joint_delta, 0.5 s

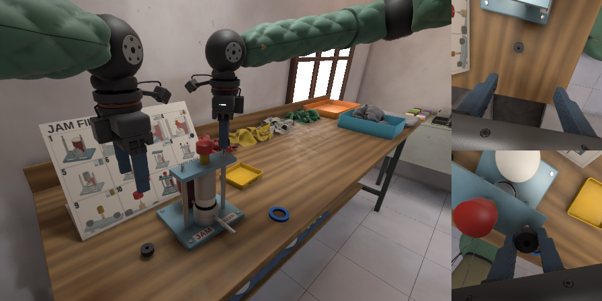R joints 77 33 -96 104 -104 81 -151, 727 -42 225, 0 0 -100, 69 -72 0, 28. L joints 72 48 -89 111 74 -83 -27, 702 199 228, -1 0 -100, -100 0 1, 75. Torso joints 888. Base. Camera 330 309 443, 68 -61 -42, -66 -75 2

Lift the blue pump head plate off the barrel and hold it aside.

R491575498530491488522472 L504376490440490489564500 B500500500
